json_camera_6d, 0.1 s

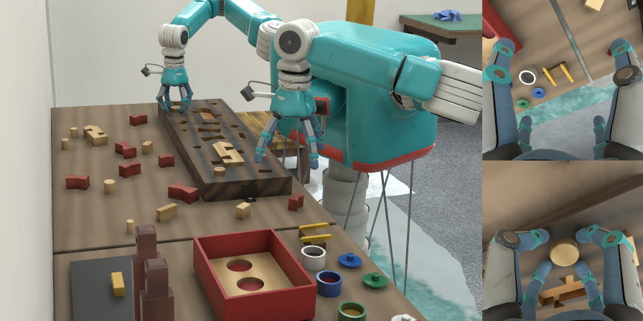R -197 -158 1906, -1 93 38, 80 -22 56, 48, tips 0 -30 122, 30 0 123, 0 32 123, -29 0 122. L 94 -18 1216, -3 93 36, -53 -32 78, 126, tips 0 73 123, 73 0 123, 0 -73 123, -73 0 123. Base. Camera 599, 3 -93 -36
{"right": {"position": [-0.197, -0.158, 1.906], "rotation": [-0.605, -0.308, 0.735, 0.796, -0.217, 0.565], "gripper": 0.048, "thumb": [0.000, -0.030, 0.122], "index": [0.030, 0.000, 0.123], "middle": [0.000, 0.032, 0.123], "ring": [-0.029, 0.000, 0.122]}, "left": {"position": [0.094, -0.018, 1.216], "rotation": [-0.846, 0.167, -0.507, -0.533, -0.320, 0.784], "gripper": 0.126, "thumb": [0.000, 0.073, 0.123], "index": [0.073, 0.000, 0.123], "middle": [0.000, -0.073, 0.123], "ring": [-0.073, 0.000, 0.123]}, "base": [0.000, 0.000, 0.000]}

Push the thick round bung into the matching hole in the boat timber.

{"right": {"position": [-0.196, -0.158, 1.907], "rotation": [-0.604, -0.307, 0.735, 0.797, -0.219, 0.564], "gripper": 0.065, "thumb": [0.000, -0.042, 0.123], "index": [0.041, 0.000, 0.123], "middle": [0.000, 0.036, 0.123], "ring": [-0.043, 0.000, 0.122]}, "left": {"position": [0.094, -0.018, 1.216], "rotation": [-0.846, 0.168, -0.506, -0.532, -0.320, 0.784], "gripper": 0.126, "thumb": [0.000, 0.073, 0.123], "index": [0.073, 0.000, 0.123], "middle": [0.000, -0.073, 0.123], "ring": [-0.073, 0.000, 0.123]}, "base": [0.000, 0.000, 0.000]}
